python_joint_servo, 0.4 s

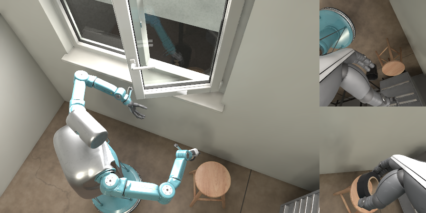R joints 78 40 -95 80 -127 50 -115, 595 -232 842, -10 11 -99, 98 -13 -12, 58, tips 15 10 125, 21 82 125, 4 82 125. L joints 72 71 -90 119 -88 30 -4, 463 184 941, 63 -76 -16, 33 8 94, 79, tips 15 0 125, 21 -93 126, 4 -93 125. Torso joints 320. Camera 201 -658 2596, 20 44 -88, 87 -49 -5
right.servo_j([1.369, 0.700, -1.652, 1.400, -2.218, 0.880, -2.009])
right.gripper.move(0.058)
right.move_thumb(0.015, 0.010, 0.125)
right.move_index(0.021, 0.082, 0.125)
right.move_middle(0.004, 0.082, 0.125)
left.servo_j([1.248, 1.238, -1.574, 2.069, -1.540, 0.520, -0.063])
left.gripper.move(0.079)
left.move_thumb(0.015, 0.000, 0.125)
left.move_index(0.021, -0.093, 0.126)
left.move_middle(0.004, -0.093, 0.125)
torso.move(0.320)

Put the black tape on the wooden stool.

right.servo_j([1.341, 0.712, -1.723, 1.251, -2.374, 0.853, -2.068])
right.gripper.move(0.043)
right.move_thumb(0.017, 0.040, 0.120)
right.move_index(0.020, 0.061, 0.122)
right.move_middle(0.005, 0.071, 0.123)
left.gripper.move(0.078)
